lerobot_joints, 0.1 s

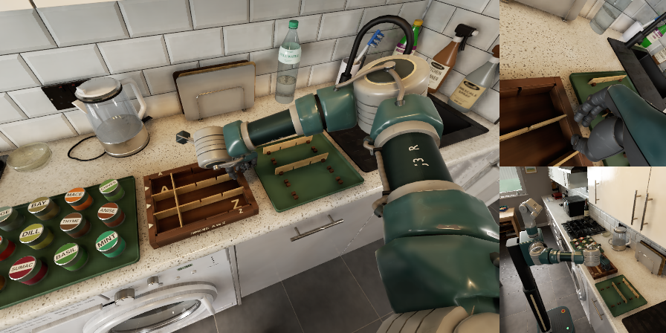R joints 96 34 -116 106 -124 88 -55, 550 -145 980, -1 -2 -100, 67 -74 1, 17, tips 15 31 124, 24 63 125, 6 63 125, -10 40 66, -22 39 59. Torso joints 783. Base. Head -20 49. Camera 128 -30 1502, 62 -23 -75, -34 -94 0
{"j1.pos": 95.6, "j2.pos": 34.4, "j3.pos": -116.1, "j4.pos": 105.7, "j5.pos": -123.6, "j6.pos": 87.9, "j7.pos": -54.6, "grip.pos": 18, "thumb_x.pos": 14.6, "thumb_y.pos": 31.0, "thumb_z.pos": 123.9, "index_x.pos": 23.7, "index_y.pos": 63.3, "index_z.pos": 125.0, "middle_x.pos": 6.2, "middle_y.pos": 63.2, "middle_z.pos": 125.1, "ring_x.pos": -10.2, "ring_y.pos": 40.2, "ring_z.pos": 65.8, "little_x.pos": -21.6, "little_y.pos": 39.0, "little_z.pos": 59.5, "t1.pos": 783.4, "forward.pos": 0.0, "left.pos": 0.0, "turn_left.pos": 0.0, "pan.pos": -20.1, "tilt.pos": 48.6}

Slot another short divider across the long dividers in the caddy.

{"j1.pos": 98.0, "j2.pos": 44.1, "j3.pos": -119.0, "j4.pos": 110.4, "j5.pos": -129.3, "j6.pos": 78.8, "j7.pos": -66.1, "grip.pos": 18, "thumb_x.pos": 14.6, "thumb_y.pos": 31.6, "thumb_z.pos": 124.0, "index_x.pos": 23.6, "index_y.pos": 63.4, "index_z.pos": 125.0, "middle_x.pos": 6.2, "middle_y.pos": 62.7, "middle_z.pos": 125.1, "ring_x.pos": -10.2, "ring_y.pos": 39.8, "ring_z.pos": 66.1, "little_x.pos": -20.8, "little_y.pos": 39.0, "little_z.pos": 58.8, "t1.pos": 782.7, "forward.pos": 0.0, "left.pos": 0.2, "turn_left.pos": 0.0, "pan.pos": -20.1, "tilt.pos": 48.6}
